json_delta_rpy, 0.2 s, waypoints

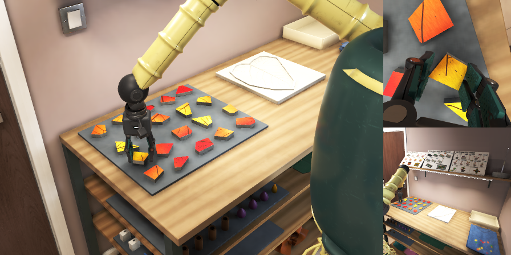R 666 253 48, 1 0 -100, 69 73 1, 50. Base. Camera -217 861 855, 60 -57 -56, -70 -71 -3

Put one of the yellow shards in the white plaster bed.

{"arm": {"position": {"x": 0.5, "y": -23.6, "z": 26.8}, "rotation": {"roll": 0.0, "pitch": 0.0, "yaw": 4.0}, "grip": 0.37}, "base": {"forward": -0.1, "left": 0.0, "turn_left": 0.0}}
